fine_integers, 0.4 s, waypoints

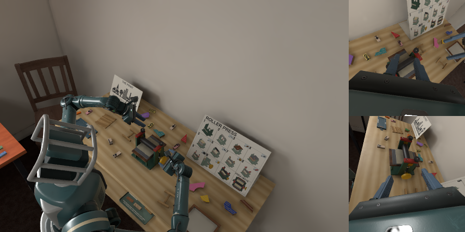R 492 55 206, -2 85 -53, 81 33 49, 76. L 451 275 281, 66 -25 -71, -35 -94 1, 38. Base. Camera 125 -671 1298, 35 63 -69, 90 -44 5
49164,5536,20628,-10754,-21494,-11785,7648,45130,27500,28144,27355,-4844,11326,3848,0,0,0

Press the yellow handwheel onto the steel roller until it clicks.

49032,5280,21162,-10625,-21381,-11821,7648,45131,27478,28075,27298,-4929,11293,3848,-5,31,12
